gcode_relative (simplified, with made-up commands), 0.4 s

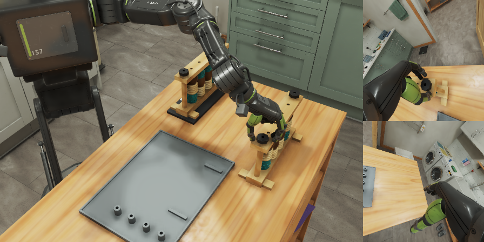R 580 -179 341, 0 0 -100, 100 0 0, 96, tips 15 -12 123, 21 106 124, 4 106 125, -13 107 122, -28 104 102. L 633 493 184, 1 1 -100, -30 -96 -1, 43, tips 15 -18 124, 24 -76 125, 6 -76 125, -10 -40 65, -21 -39 59. Base. Camera 1302 27 938, -71 24 -66, 34 94 -2

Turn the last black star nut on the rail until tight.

T1 G91 G1 X0.6 Y-1.0 Z-0.4
T2 G91 G1 X0.6 Y-1.2 Z0.7 A-0.1 B-0.1 C13.2 S43.3
T2 M100 (ring) 0.0 0.0 1.1
